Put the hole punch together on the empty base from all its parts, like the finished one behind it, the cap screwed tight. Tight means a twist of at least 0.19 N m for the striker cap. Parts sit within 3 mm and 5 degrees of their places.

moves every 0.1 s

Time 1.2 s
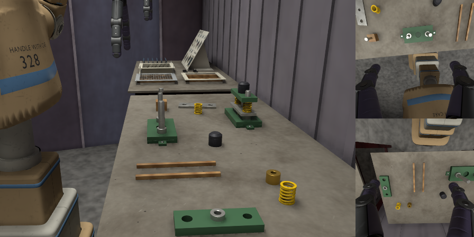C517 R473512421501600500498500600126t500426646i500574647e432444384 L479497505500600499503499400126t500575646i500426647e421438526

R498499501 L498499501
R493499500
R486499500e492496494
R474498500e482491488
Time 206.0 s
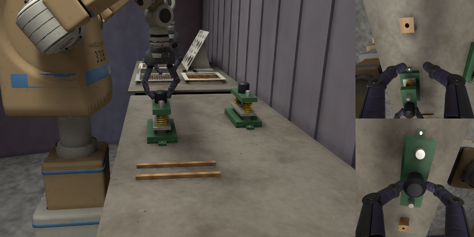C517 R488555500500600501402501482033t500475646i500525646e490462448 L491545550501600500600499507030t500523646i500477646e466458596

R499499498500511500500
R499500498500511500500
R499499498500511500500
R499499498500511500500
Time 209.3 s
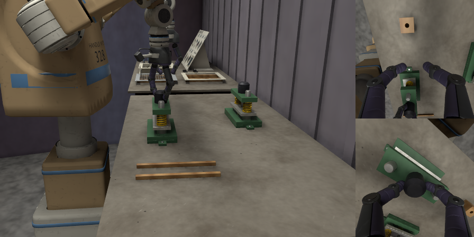C517 R488555499502600500441501580033t500475645i500525646e494468448 L491545550501600500600499507030t500523646i500477646e466458596

R498499498500512500500
R498499499500513500500
R499499499500513500500
R499499498501513500500
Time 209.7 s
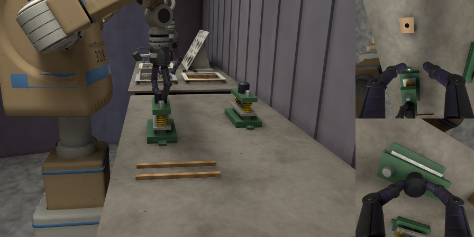C517 R488555499502600500456501590033t500475645i500525646e494469448 L491545550501600500600499507030t500523646i500477646e466458596

R498500498501513500500
R498499498500512500500t500509497i500486496
R498499499500512500500t500511497i500484495
R499500499500513500500t500512496i500481494
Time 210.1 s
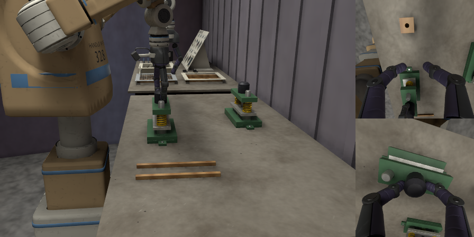C517 R488555499502600500472500596033t500475645i500526646e495470448 L491545550501600500600499507030t500523646i500477646e466458596

R499500499500513500500t500514496i500479494
R498499499500512500500
R498499499500512500500
R498499499500513500500i500479493
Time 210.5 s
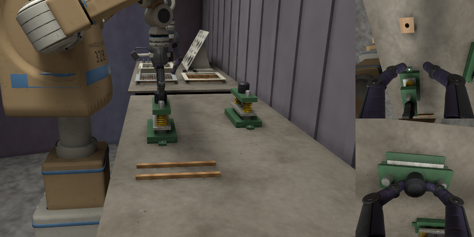C517 R488555499502600500490500599033t500476646i500525646e495471448 L491545550501600500600499507030t500523646i500477646e466458596

R498500499500513500500
R499500499501512500500
R499499499501512500500
R498499498500513500500
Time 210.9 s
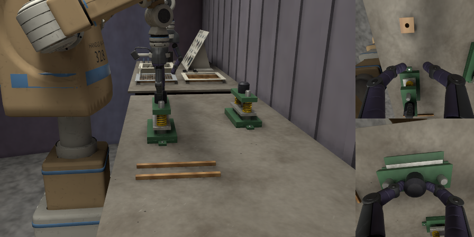C517 R488555499502600500508500600033t500475646i500525646e496472448 L490545550501600500600499507030t500523646i500477646e466458596

R498499499500513500500
R498499499500513500500t500512496i500481494
R499500499500512500500t500514495i500479493
R498500499500512500500
